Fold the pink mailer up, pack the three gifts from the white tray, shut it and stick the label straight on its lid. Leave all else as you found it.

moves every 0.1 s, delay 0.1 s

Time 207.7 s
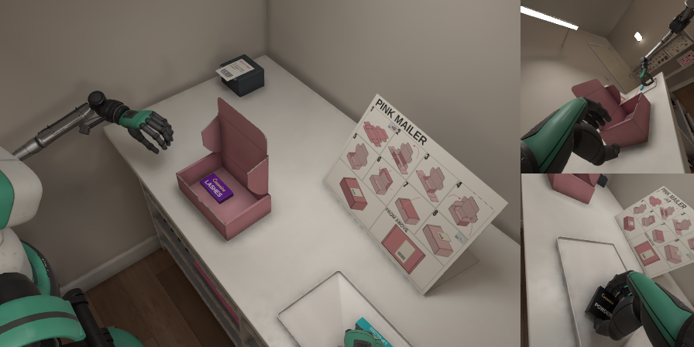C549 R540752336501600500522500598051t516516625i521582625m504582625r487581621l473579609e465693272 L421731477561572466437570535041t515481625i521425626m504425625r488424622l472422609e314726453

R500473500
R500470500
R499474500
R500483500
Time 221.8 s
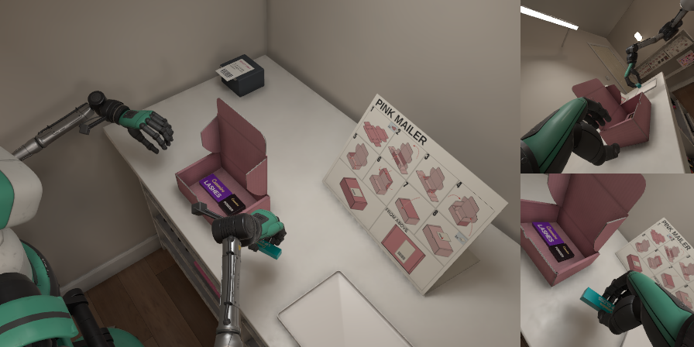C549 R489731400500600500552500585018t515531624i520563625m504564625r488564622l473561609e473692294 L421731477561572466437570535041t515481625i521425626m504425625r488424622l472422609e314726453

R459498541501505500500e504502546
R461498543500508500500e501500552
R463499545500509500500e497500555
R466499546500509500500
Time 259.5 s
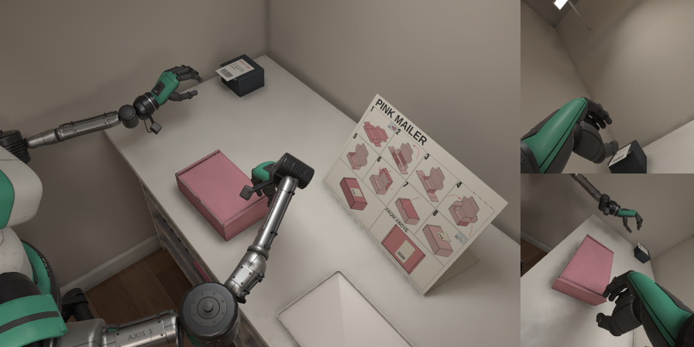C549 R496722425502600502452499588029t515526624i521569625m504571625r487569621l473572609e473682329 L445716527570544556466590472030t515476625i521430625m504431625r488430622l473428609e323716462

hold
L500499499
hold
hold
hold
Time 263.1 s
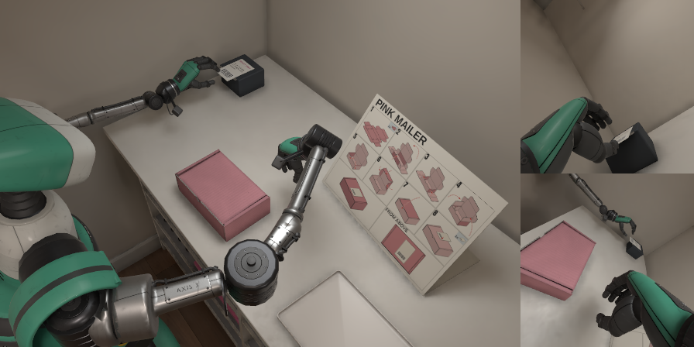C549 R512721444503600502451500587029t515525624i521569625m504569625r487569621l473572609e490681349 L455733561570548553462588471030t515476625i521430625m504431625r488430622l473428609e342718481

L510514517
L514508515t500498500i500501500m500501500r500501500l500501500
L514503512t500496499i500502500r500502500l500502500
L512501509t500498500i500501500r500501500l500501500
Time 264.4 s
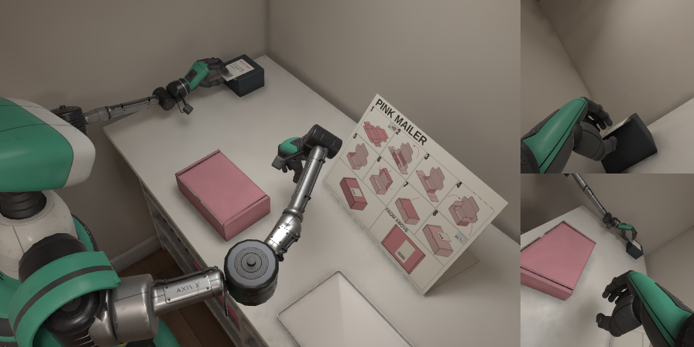C549 R512721444503600502451500587029t515525624i521569625m504569625r487569621l473572609e490681349 L462739569570549552461587471019t515469624i521435625m504434625r488435622l473433609e359714484

L499500500t500500501i500502500m500502500r500501500l500502500
Lt500500501i500503500m500504500r500504500l500504500
Lt499503502i500502501m500504501
Lt500501500i500500501m500501500
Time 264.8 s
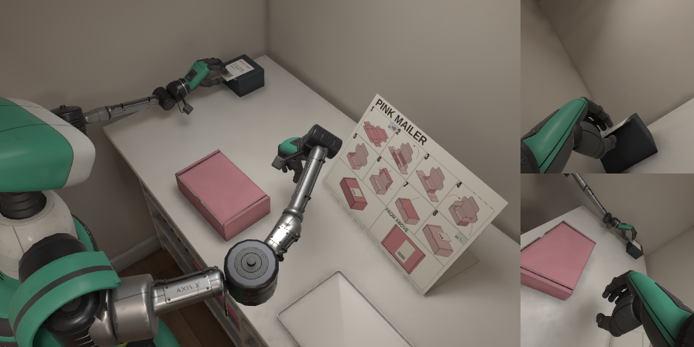C549 R512721444503600502451500587029t515525624i521569625m504569625r487569621l473572609e490681349 L462739569570549552461587471014t515467624i521438625m504437625r488438622l473436609e359714484

Lt500494499i500502500m500501500r500504500l500504500
Lt500497500i500503500m500503500l499503500
Lt500497500i500505499m500504500l500503500
Li500503500m500505500
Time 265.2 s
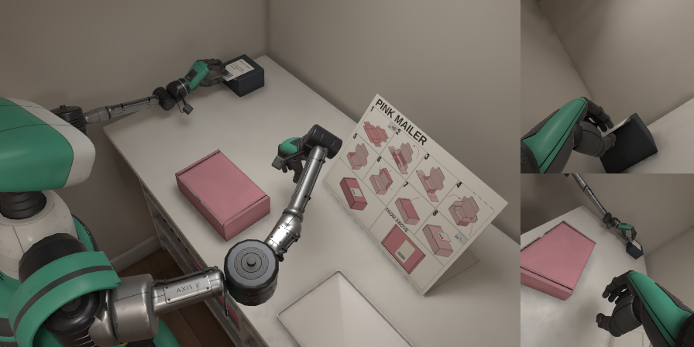C549 R512721444503600502451500587029t515525624i521569625m504569625r487569621l473572609e490681349 L462739569570549552461587471008t515464624i521441625m504439625r488442622l473440609e359714484

Lt500495498i500503499m500501499l500501500
Lt500501500i500499500m500501500
Lt500498500i500501500m500501500r500504500l500504500
Lt501493498i500504499m500503500r500505500l500505500
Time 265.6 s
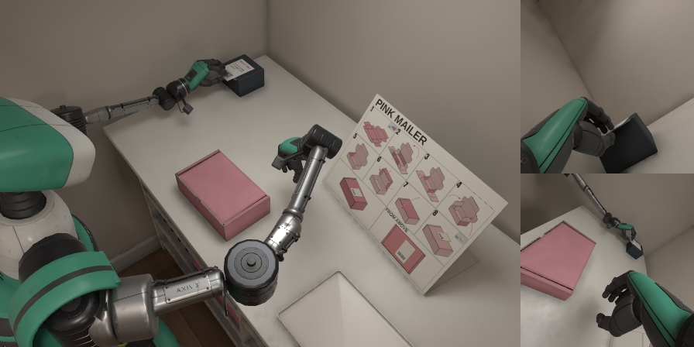C549 R512721444503600502451500587029t515525624i521569625m504569625r487569621l473572609e490681349 L462739569570549552461587471004t515463624i521443625m504442625r488443622l473441609e359714484

Lt502484494i500509497m500505498
Lt502482493i499510496m500505498r500503500l500503500
Lr500504498
Lt501486494i499509496m501505498r500505498
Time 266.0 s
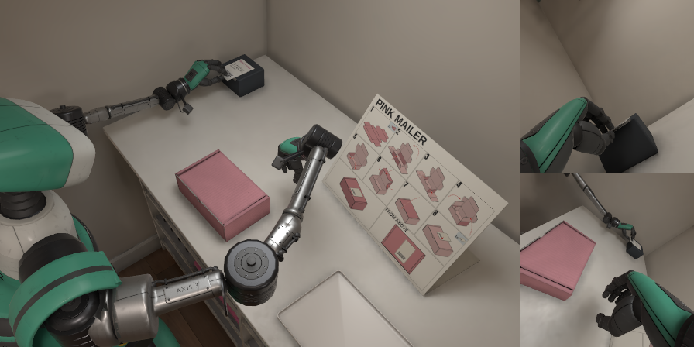C549 R512721444503600502451500587029t515525624i521569625m504569625r487569621l473572609e490681349 L462738569570548552461587471000t516457622i520445624m504444625r487446622l473446609e359714484

Li500510496
L500501500t502486494
Lm500505498
hold
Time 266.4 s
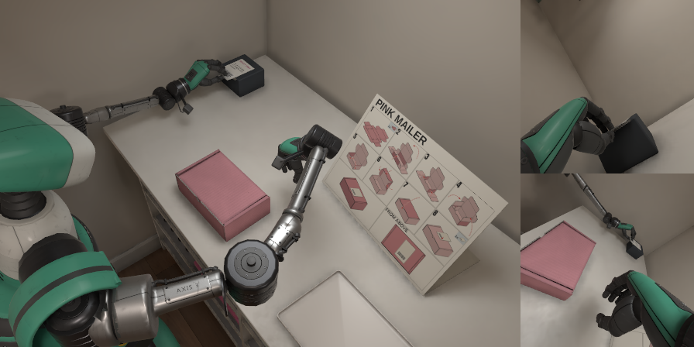C549 R512721444503600502451500587029t515525624i521569625m504569625r487569621l473572609e490681349 L462738569570548552461588472000t515458623i521446624m504444625r487446622l473446609e359714484

hold
L499499499
L497496498
L494490495500500499500
L489484492501499498500
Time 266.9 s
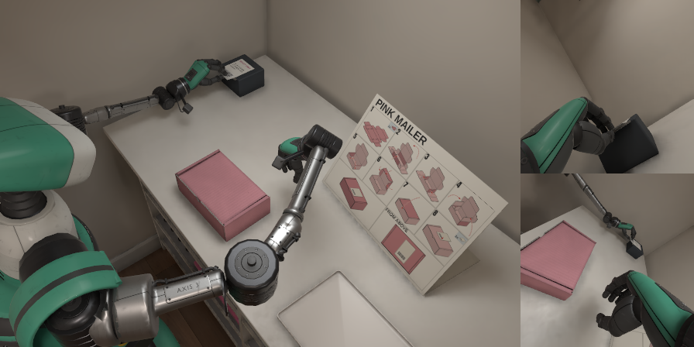C549 R513722444502600502451500587029t515525624i521569625m504569625r487569621l473572609e490681349 L462738569570549552461587471000t515458623i521446624m504445625r487446622l473446609e358714484

L484477487503499496500
L483474484504498495500
L487474479505497494500e472510492
L493474474506497493500e478513489
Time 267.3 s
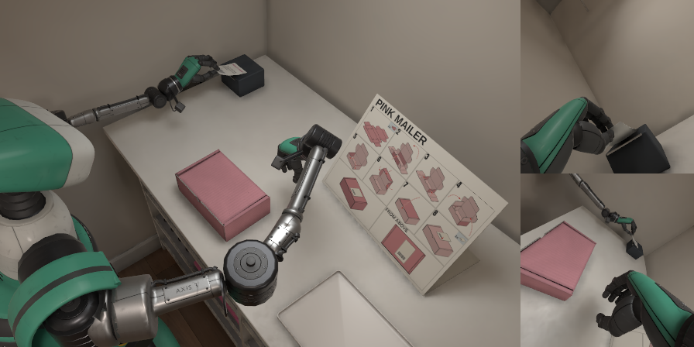C549 R512721444503600502451500587029t515525624i521569625m504569625r487569621l473572609e490681349 L455729564571542556467591474000t516457622i521446624m504446624r488450620l473446609e347716483

L500474469507496492500e486518487
L504476466507495492500
L505483472505496494500
L504488482504497496500
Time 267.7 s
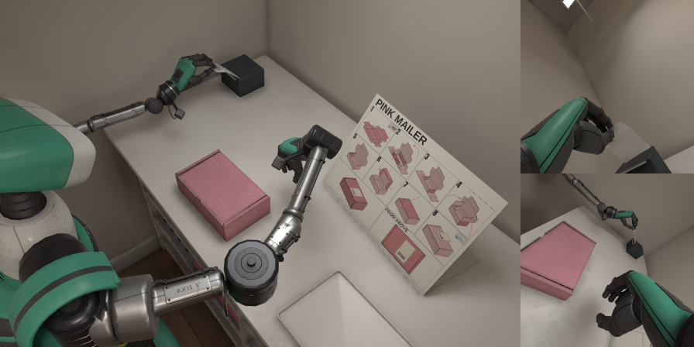C549 R512721444503600502451500587029t515525624i521569625m504569625r487569621l473572609e490681349 L455718551572529564479596481000t516457622i521446624m504446624r488450620l473446609e340725476

L502494491
L501498497501500499500
hold
hold
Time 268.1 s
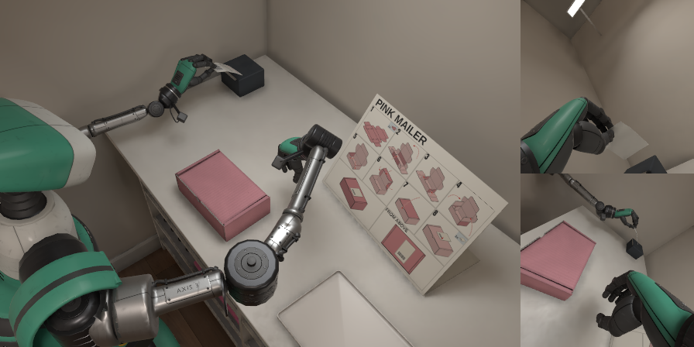C549 R512721444503600502451500587029t515525624i521569625m504569625r487569621l473572609e490681349 L456716549571526565481597483000t516457622i521446624m504446624r488450620l473446609e341726476

L502499493
L504499485
L508499472499501501500
L511498462
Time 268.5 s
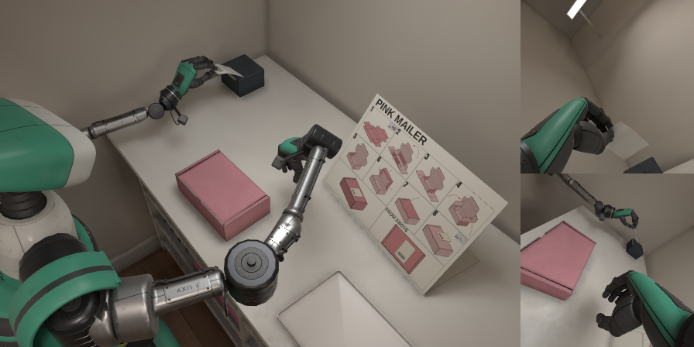C549 R512721444503600502451500587029t515525624i521569625m504569625r487569621l473572609e490681349 L457716545571526565481597482000t516457622i521446624m504446624r488450620l473446609e340727475

L514497454499501501500
L515497450499501501500
L515497449499501501500
L515498449499501502500e503507493
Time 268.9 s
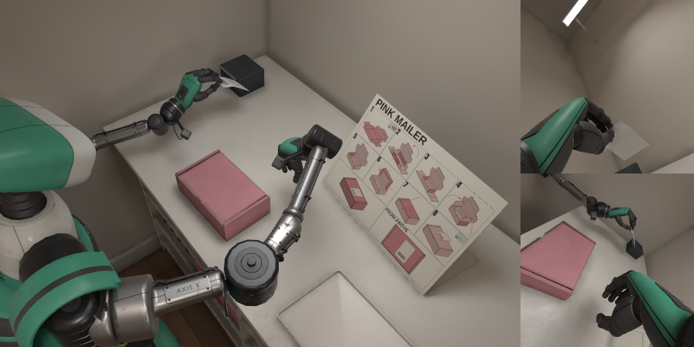C549 R512721444503600502451500587029t515525624i521569625m504569625r487569621l473572609e490681349 L462715526572528564479596481000t516457622i521446624m504446624r488450620l473446609e340732470

L516498449e506507494
L516497449499501501500e509509492
L515497448499501501500t501487495m500504498l500501500
L515497449499502501500
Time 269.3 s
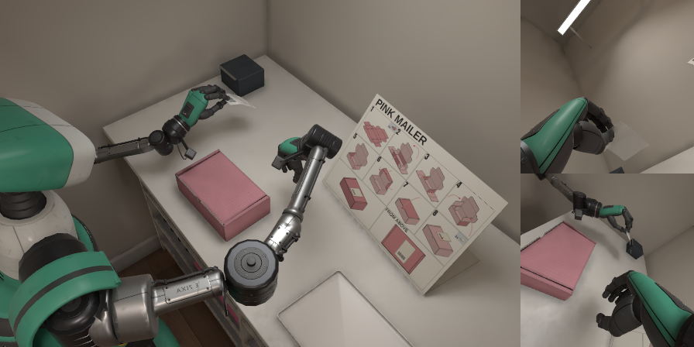C549 R512721444503600502451500587029t515525624i521569625m504569625r487569621l473572609e490681349 L469713502572530562477595480000t516457622i521446624m504446624r488450620l473447609e344737465

L515498449499502501500
L516497449499501501500
L516497448499501502500
L515497449
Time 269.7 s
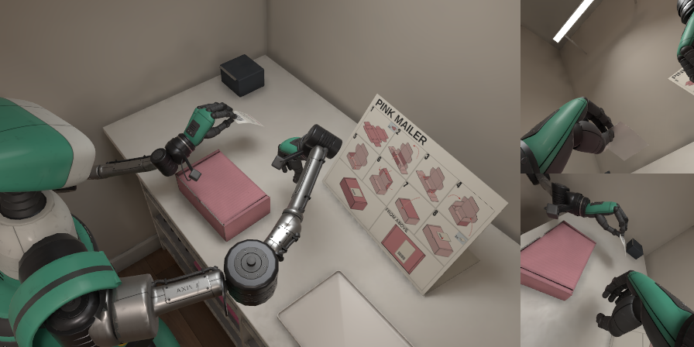C549 R512721444503600502451500587029t515525624i521569625m504569625r487569621l473572609e490681349 L475712483572532561476595479000t516457623i521446624m504446624r488450620l473447609e349741461

L514498452499501501500
L513498457499501501500
L510498467499501501500
L506499478
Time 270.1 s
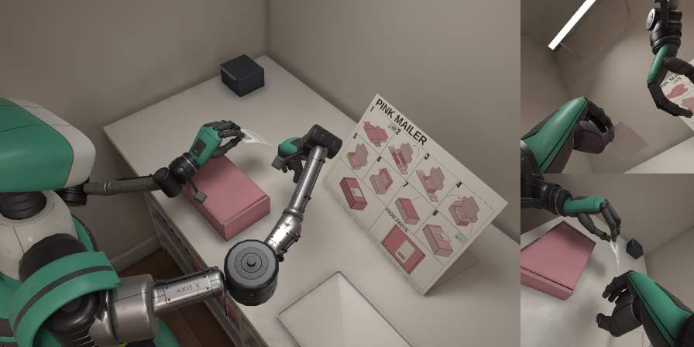C549 R512721444503600502451500587029t515525624i521569625m504569625r487569621l473572609e490681349 L480711463573534560474594478000t516457623i521446624m504446624r488450620l473447609e360747451

L503499490
hold
L500500500
hold
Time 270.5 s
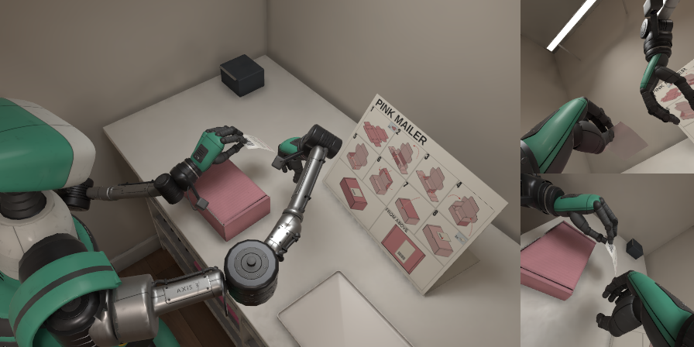C549 R512721444503600502451500587029t515525624i521569625m504569625r487569621l473572609e490681349 L481711460573534560474594478000t516457623i521446624m504446624r488450620l473447609e361747450

B499500500
B491498500
B476494500
B461490500
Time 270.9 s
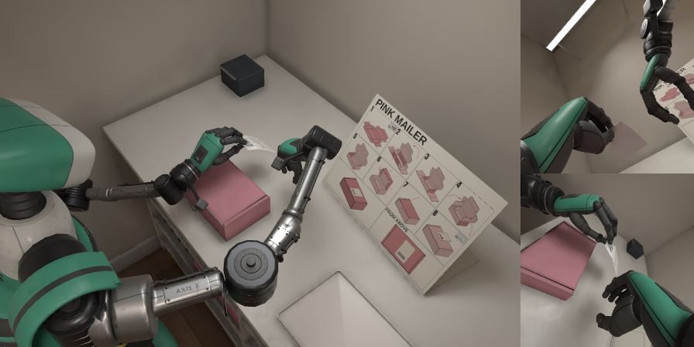C549 R511723442502600501451500587029t515525624i521569625m504569625r487569621l473572609e487681346 L480712458573535559473594478000t516457623i521446624m504446624r488450620l473447609e359747447

B452488499
B452489499
B460491500
B475494500
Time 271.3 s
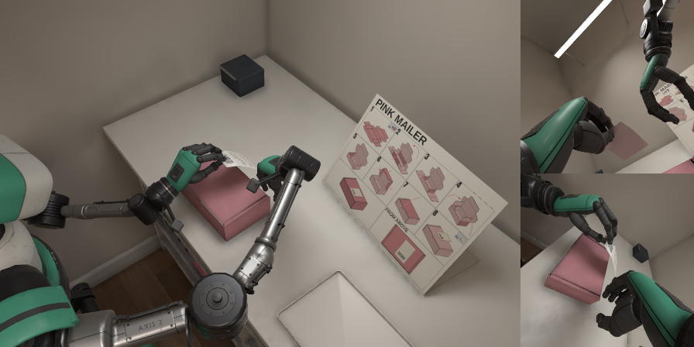C549 R497720425503600502452499587029t515525624i521569625m504569625r487569621l473572609e475681331 L465710441573534560474594479000t516457623i521446624m504446624r488450620l473447609e346747432

hold
hold
hold
hold
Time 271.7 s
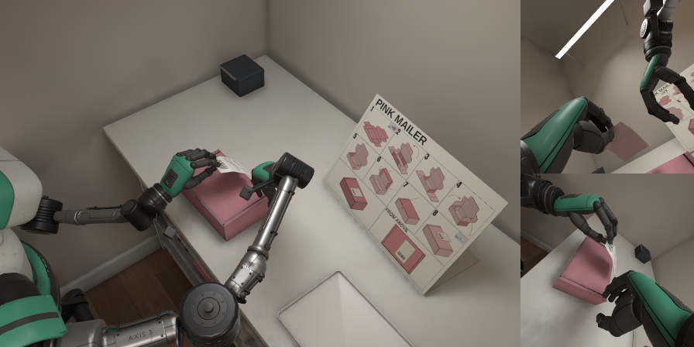C549 R497722425502600501452500588029t515525624i521569625m504569625r487569621l473572609e474681329 L465711441573535559473594478000t516457623i521446624m504446624r488450620l473447609e345747430

hold
hold
hold
hold
